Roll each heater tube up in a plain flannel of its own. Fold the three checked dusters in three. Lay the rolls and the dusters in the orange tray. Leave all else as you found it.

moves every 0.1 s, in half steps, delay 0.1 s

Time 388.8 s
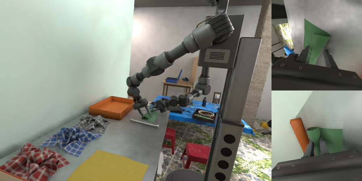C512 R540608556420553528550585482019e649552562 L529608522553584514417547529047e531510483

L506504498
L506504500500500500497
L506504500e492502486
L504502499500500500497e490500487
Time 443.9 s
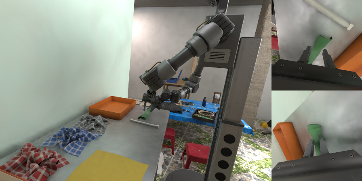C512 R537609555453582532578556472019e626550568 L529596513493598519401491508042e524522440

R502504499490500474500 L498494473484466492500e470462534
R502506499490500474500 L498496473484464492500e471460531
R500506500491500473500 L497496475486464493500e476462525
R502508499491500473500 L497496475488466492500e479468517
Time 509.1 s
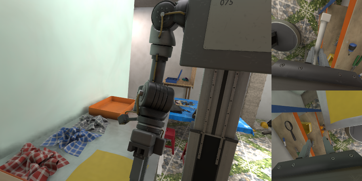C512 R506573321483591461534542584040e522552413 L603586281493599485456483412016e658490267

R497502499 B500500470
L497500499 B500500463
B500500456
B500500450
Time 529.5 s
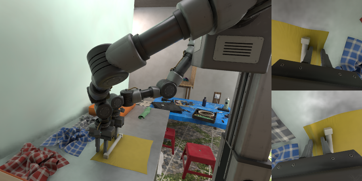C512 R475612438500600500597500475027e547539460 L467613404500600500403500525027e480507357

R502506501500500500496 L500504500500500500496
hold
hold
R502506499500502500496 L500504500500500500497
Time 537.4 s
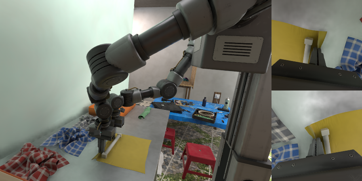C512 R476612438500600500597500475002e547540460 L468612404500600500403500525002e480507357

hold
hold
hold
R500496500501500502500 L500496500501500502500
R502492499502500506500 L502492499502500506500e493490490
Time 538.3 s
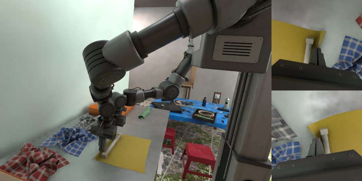C512 R476610438492600502596508475002e551542462 L468610404493600502403492525002e479505354

R504486499504500515500 L504484499505500517500
R506488498504500515500 L506486498505500517500
R508488498505500517500 L508486498505500517500
R508486498504500520500 L510488497505500517500
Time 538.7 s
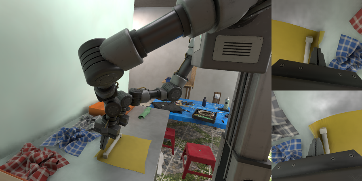C512 R477606437480598506595520475002e557545467 L469606404480598505405480524002e478505348

R510488497504500520500 L510490497505500519500
R510492497505500519500 L510490497504500520500
R512494497505500519500 L512492497504500522500
R512494497506500521500 L513496496506500521500
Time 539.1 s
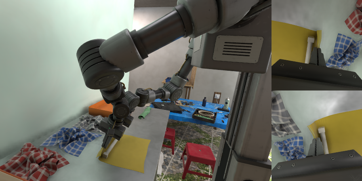C512 R479604437466594509591535476002e560546476 L471604403467594508409466523002e478506345

R513496496504500522500 L515498496506500521500
R516496498504500522500 L515496496506500521500
R515498496506500521500 L515496496506500521500e505508503
R515498496505498519500 L513498496506500521500
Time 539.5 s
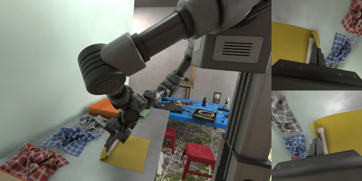C512 R482603436452587513584550478002e558542487 L474603402452587512416451522002e480509343

R513502496505498519500 L512500499506500521500
R513502496505500519500 L512502497504500522500
R514504498506500521500 L513504496504500522500
R513504496505500519500 L512504497505500519500
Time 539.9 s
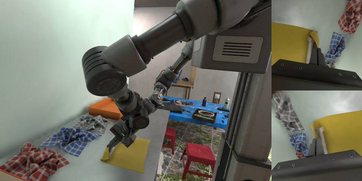C512 R486603435438577516574564481002e545534493 L477604402438577516426436519002e480510347

R512506497505500517500 L510504497505500519500
R510506497506500515500 L508504498505500517500
R508502498505500511500 L508502498503500512500
R506500498502500508500 L506500498502500508500
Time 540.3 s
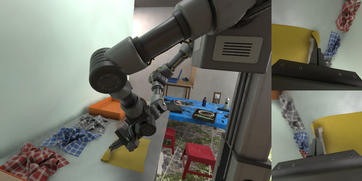C512 R487604435430569518567572483002e539531489 L479604401430569518433427517002e481510353

R502502499501500504500
hold
hold
hold
hold
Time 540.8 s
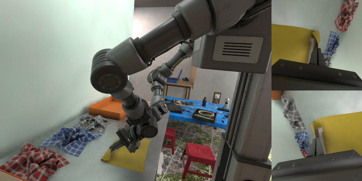C512 R488605435428567519565574483002e536530487 L479604401428567519435426517002e482510355

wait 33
R502498499501500502500 L502500499
R504498499 L504500499
R506500498 L506500498501500502500
R508500500501500502500 L510500497
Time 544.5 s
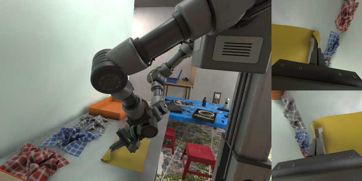C512 R488604434428567519565575483002e536529486 L480604401428567519435426517002e482510356

R510500499 L512500497501500502500
R512498497501500502500 L512500497501500502500
R513498496501500502500 L512500497501500504500
R513500496501500504500 L513500496
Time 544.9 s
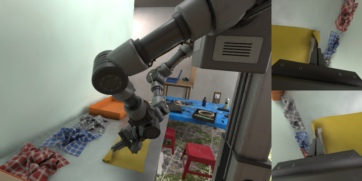C512 R491604434427566519564575484002e534528484 L482604401427566519436425516002e483512356

R512500497 L513500496
R512500497 L512498497499500502500
R512500497501500502500 L510500497
R510502497 L510502497501500504500
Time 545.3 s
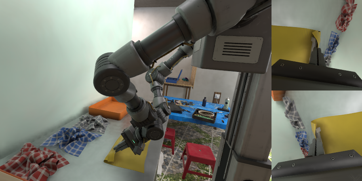C512 R493604433426565519562576484002e532528482 L485604400426565519438424517002e484513356

R510502497501502502500 L512502497
R512504499501502502500 L512504497
R512504497501500504500 L512506497501498502500
R512504497 L512504497
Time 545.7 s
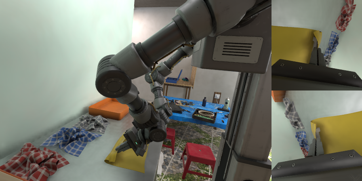C512 R495605433425563519561578484002e531527479 L487605399425563520439423516002e486515358

R510504497 L510504497501500504500
R510506497501500502500 L510504497
Re511512489 L508504498
R504502499
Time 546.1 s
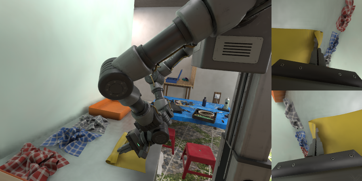C512 R497606432424562520560579484002e532528476 L489606399424562520440421515002e487516359

Re513510494
L500500500
hold
hold
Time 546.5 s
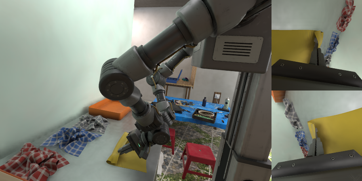C512 R498606432424562520560579484002e534530476 L489606399424562520440421515002e487516359

R500500500500500500510 L500500500500500500510
R500500500500500500507 L500500500500500500507
hold
hold
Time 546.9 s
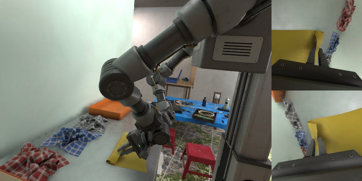C512 R498606432424562520560579484012e534530476 L489606399424562520440421515012e487516359

hold
hold
hold
hold
R502500499500500500507 L500500500500500500507
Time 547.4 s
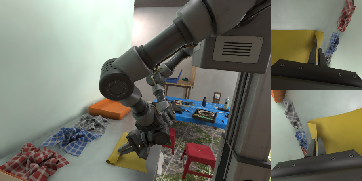C512 R498606432424562520560579484008e534530476 L489606399424562520440421515008e487516359

hold
R500498500 L500498500
hold
R500500500500500500508 L500500500500500500508
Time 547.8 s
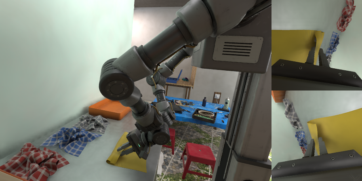C512 R498606432424562520560579484015e534530476 L489606399424562520440421515015e487516359

R500500500 L502500499
hold
Re515514496
Re532526495
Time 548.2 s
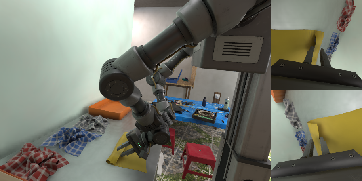C512 R498606432424562520560579484023e535531475 L490606399424562520440421515023e487516359

Re541530497
Re546530500
Re551534502
Re555534503
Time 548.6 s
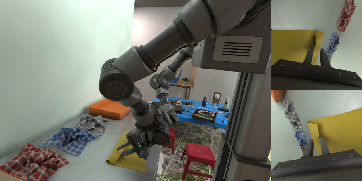C512 R498606432424562520560578484023e544537476 L489606399424562520440421515023e487516359

Re559532504
Re561530504
R502500499e565530500
Re565528496
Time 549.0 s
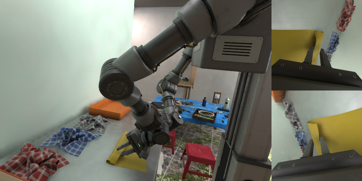C512 R498606432424562520560578484023e557544477 L489606399424562520440421515023e487516359

Re567526494
Re566524490
Re566522483
Re565518480
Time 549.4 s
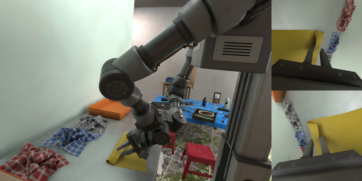C512 R498606432424562520560578484023e567548476 L490606399424562520440421515023e487516359

Re566516475
Re566514469
Re565510465
Re561506460
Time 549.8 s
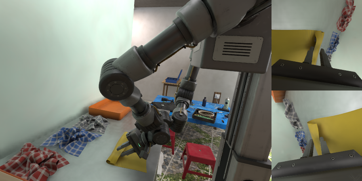C512 R498606432424562520560578484023e581551471 L490606399424562520440421515023e487516359

Re560504454
Re559500450
R500498500501500502507e553498446 L500498500500500500507
Re538496458
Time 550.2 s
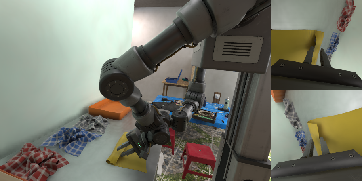C512 R498606432424562520560579484023e597552458 L489606399424562520440421515023e487516359

hold
R501498502500500500500
R501500502
R502498499 L502498501
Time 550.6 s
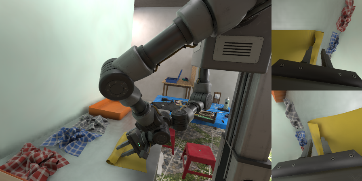C512 R498606432424561520559579485030e599552456 L489606398424562520440421515030e487516359

R505496496 L506494498
R510490497 L510490497
R515488496 L513488496
R519484495 L517484495
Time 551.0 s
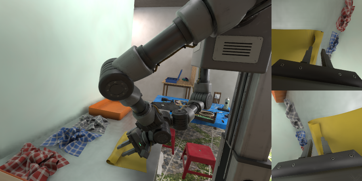C512 R499604432424561520559579485030e601552456 L491604398424562520440421516030e487516358

R520484496 L519482495
R520484496 L519484495
R519484495 L519486495e506512486
R515486496 L515488496
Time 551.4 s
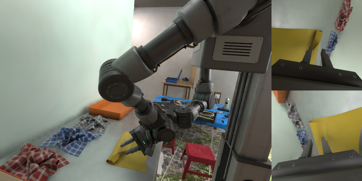C512 R504601431424562520560579484030e605551456 L495601397424562520440421516030e487517355

R510490497 L512490497
R506496498
hold
L500500500
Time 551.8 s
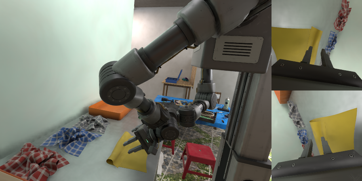C512 R506599430424561520559579485030e606551455 L497599397424562520440421515030e488518354

hold
R500500500500500500504 L500500500500500500504
R498498501499500498500 L500498500499500498500
R497498503498498494507 L498498499499498496508
R495496505497498490500 L495496497497498490500
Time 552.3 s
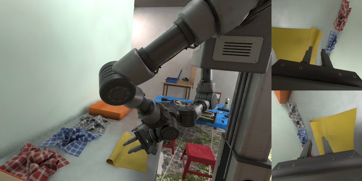C512 R505599430424562520560578484038e605551456 L497599397425563520439422516030e487518353

R493494510498498484504 L493494496496496485512
R489492513496496478500 L488492495496496478500
R485492515495496476504 L488494493495496474514
R485492515495496474500 L488492495494496473500
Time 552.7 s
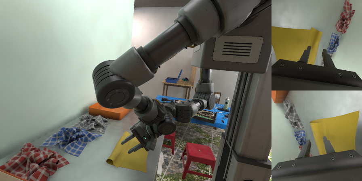C512 R504598432431570517569571484042e603552456 L495598396431571516431429516042e486518344

R485492515492496473500 L489492497494498473500
R487492514492498473504 L489492497495498474504
R488494510495498476500 L489494499496498478500
R490498509496498478500 L489494499497500482500
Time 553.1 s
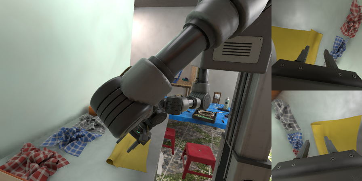C512 R501596435447584511582554483050e593552455 L492597395448585510417447517050e504531318

R490500509496500480500 L490496503497500482500e622568476
R490502507496500480500 L490498503497500482500
R491504507496500478500 L489500497496500480500
R491504505495500474500e418490527 L485502498496500478500
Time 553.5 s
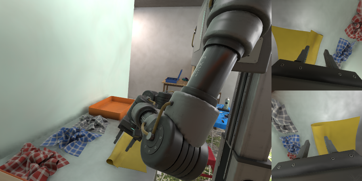C512 R498597437460591508590541482050e581551454 L490596394461592508410460519050e533546319

R487506504492500473500e408488563 L487508497495498474500
R488506510496500480500e437490572 L494508500494498479500e573522581
R496504509499500490500e480496554 Le528506532
Re507502533 L502498501
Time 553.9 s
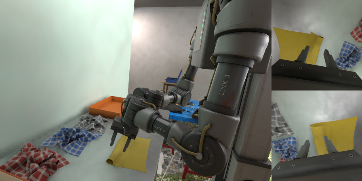C512 R496598438474596505595526481050e569549463 L488598393475597505405475519050e550552334

Re517504524 L504498499501500502500
Re520504519
Re519504517
Re519504515
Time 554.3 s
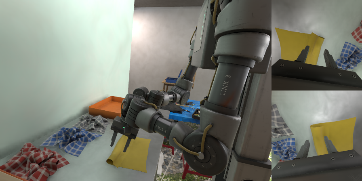C512 R497598438476597505595525481050e572550470 L488598393476597505405475519050e550552334

Re518504514
R502500499500500500508 L500498500500500500508
R496502501497500490500e506502486 L493502498499500490500
R491508505495500476500 L487508497496500478500
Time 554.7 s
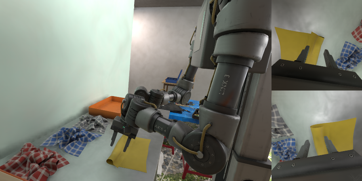C512 R497598438476597505595524481055e574550471 L488597393476597504405476519050e551552338

R488514508494500473500 L488514501494500471500
R488514508493500475500 L488514503494500473500
R491514505494500479500 L492514500496500478500
R496512499498500486500 L495514497496500487500
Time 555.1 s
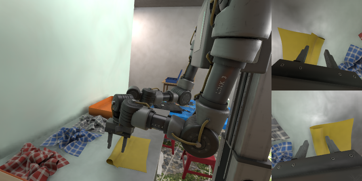C512 R494600440495600501598505480058e568549462 L485600394495600501402495519058e551551355

R499514498500500492500 L498514499498500492500
R500516500 L500516500
R501518502 L500518500
R500520500 L500520500
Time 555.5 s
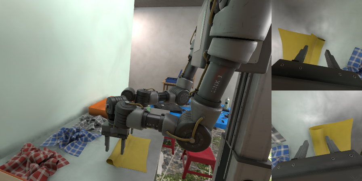C512 R494604439500600500598500480058e567548459 L485604393501600500402501520058e548551355

R500520500 L500520500
R500518500 L500520500
R500516500 L500514500
R500512500 L500510500
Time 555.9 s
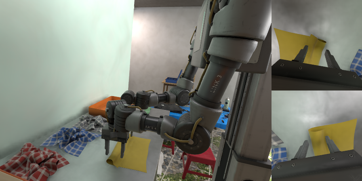C512 R494608439500600500598500481058e567548458 L485608393501600500402501520058e547551352

hold
hold
R502500499500500500497 L500500500500500500497
hold
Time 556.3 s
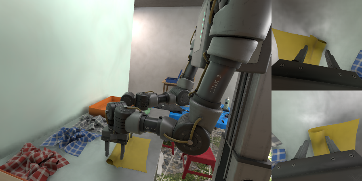C512 R494609439500600500598500480058e568548457 L485609393500600500402500520058e547551352

hold
R500500500500500500497
L500500500500500500497
R498500501500500500497
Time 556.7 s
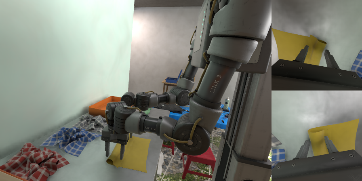C512 R494609439500600500598500481052e568548457 L485609393500600500402500520052e547551352

L500500500500500500497
R500500500500500500497
L500500500500500500497
R502500499500500500497
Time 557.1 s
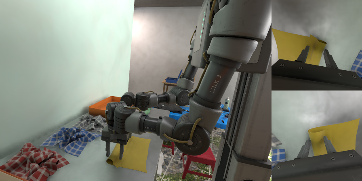C512 R494609439500600500598500480046e567548457 L485609393500600500402500520046e547551352

L500500500500500500497
R500500500500500500497
L500500500500500500497
R500498500500500500497
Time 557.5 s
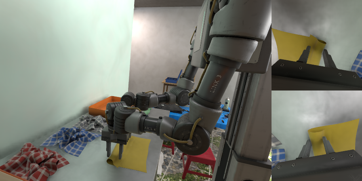C512 R494609439500600500598500481040e567548457 L485609393500600500402500520040e546551352

L502498499500500500497
R500500500500500500497
L501500502500500500497
R500500500500500500497
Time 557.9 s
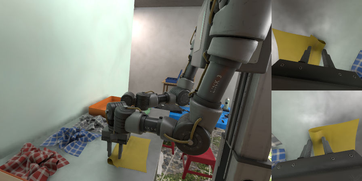C512 R494609439500600500598500481034e567548457 L485609393500600500402500520034e547551352

L500500500500500500497
R500500500500500500497
L500500500500500500497
R500500500500500500497
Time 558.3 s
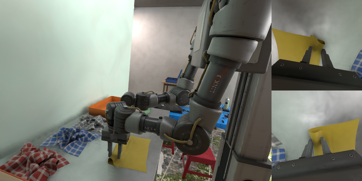C512 R494609439500600500598500481028e567548457 L485609393500600500402500520028e547551352

L500500500500500500497
R500500500500500500497
L500500500500500500497
R500500500500500500497
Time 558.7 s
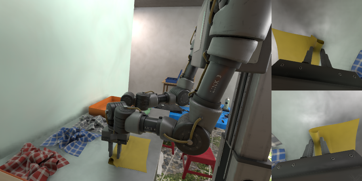C512 R494609439500600500598500480023e567548457 L485609393500600500402500520023e547551352

L500500500500500500497
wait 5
Le507502490
hold
hold
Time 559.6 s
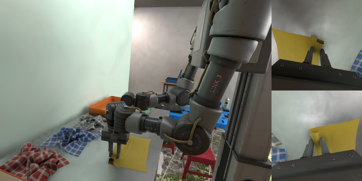C512 R494609439500600500598500480023e567548457 L485609393501600500402501520023e548551351

Le505502488
hold
hold
hold
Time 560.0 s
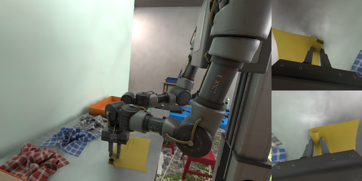C512 R494609439500600500598500480023e567548457 L485609393501600500402501520023e548551350

hold
Le490500493
hold
Le483498499
